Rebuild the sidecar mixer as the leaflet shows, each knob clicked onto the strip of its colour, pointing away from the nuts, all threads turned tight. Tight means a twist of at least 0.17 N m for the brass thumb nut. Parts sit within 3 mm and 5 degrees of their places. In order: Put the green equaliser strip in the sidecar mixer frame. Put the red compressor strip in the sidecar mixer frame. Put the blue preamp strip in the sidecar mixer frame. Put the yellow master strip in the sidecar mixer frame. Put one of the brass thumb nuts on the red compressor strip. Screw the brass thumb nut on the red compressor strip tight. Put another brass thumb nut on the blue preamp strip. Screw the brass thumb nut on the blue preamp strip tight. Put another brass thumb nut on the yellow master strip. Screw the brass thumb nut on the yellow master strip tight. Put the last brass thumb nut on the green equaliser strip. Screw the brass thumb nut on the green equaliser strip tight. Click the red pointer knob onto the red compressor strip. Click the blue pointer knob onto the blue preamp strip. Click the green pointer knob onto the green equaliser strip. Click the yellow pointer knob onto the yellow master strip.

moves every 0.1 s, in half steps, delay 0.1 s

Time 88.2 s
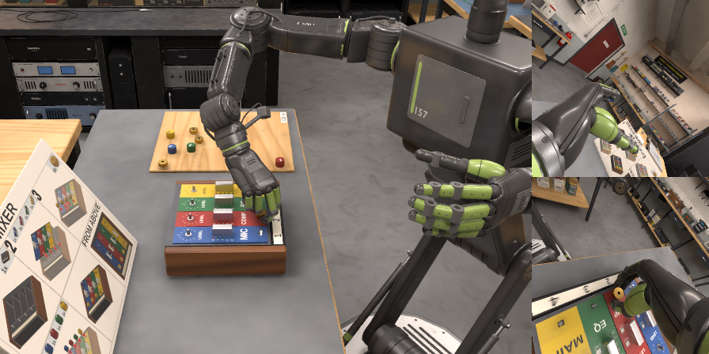C533 R500667480500600500574500433024t515527624i524567625m506566626r490541566l479539560e494599566 L550584392404491528527513595096t515512623i521394624m504394625r487393622l472396602e630664411

R501498501500402500500t500504500i500496500m500495500
R501498501500418500500t500499500i500496500m500501500e497504422
R501498501501446501500i500496501m500501500
R501498501501510501500i500496500
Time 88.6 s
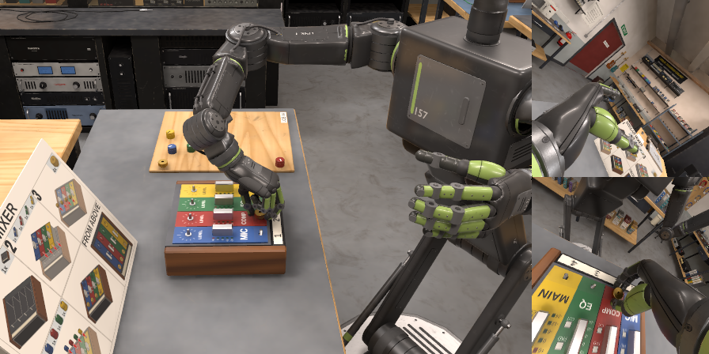C533 R500667479501600499600499491021t515527625i524563625m506563625r490541566l479539560e493603550 L550585391404491528527513595096t515512623i521394624m504394625r487393622l472396602e630664411

R501498501501572501500t500504499i500499499m500499499e501494564
R501500504501602501500t500509498i499498498m500496498r500500499l500500499
R501498501500606500500t501512497i499497498m500495498r500500497l500500497e511486587
R503498500500598500500t502512497i499495499m500495499
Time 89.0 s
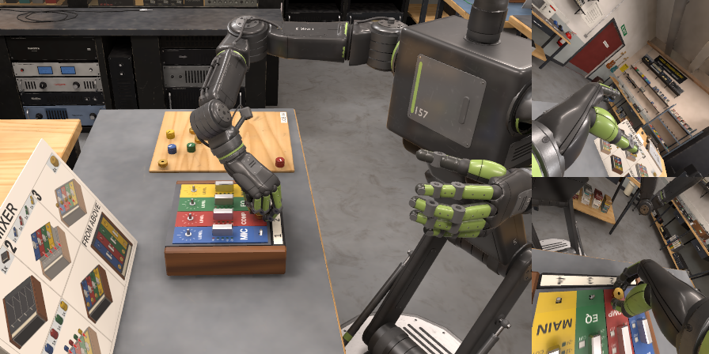C533 R500667480500600501582501443019t514529624i524561625m506563625r490541565l479539559e493602559 L551584392405491528527514595096t515512623i521394624m504394625r487393622l472396602e630664411

R503498500499590501500t503512497m500494498r500500497l501500497e514464557
R501498499499578501500t503513497i499494499m500493498r500500497l501500498
R503498500500566500500t503514496i499494498l500500498
R503498500500558500500r500500497l500500498
